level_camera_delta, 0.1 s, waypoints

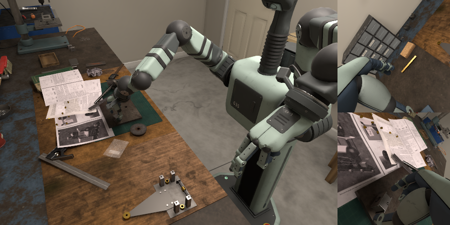R -221 593 772, 0 100 0, -68 0 73, 33, tips 13 8 104, 13 71 105, 5 36 62, -8 34 56. L 165 331 290, 0 100 0, 90 0 44, 81, tips 13 11 103, 20 -89 104, 5 -89 105, -9 -33 55. Base. Camera 1544, 0 60 80, 100 0 0

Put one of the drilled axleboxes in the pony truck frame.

R500509500500499500500t500501500i500499500m499500500r500500499 L501500500500500500500t500500500i500500500m500500500r500500500 B500500500
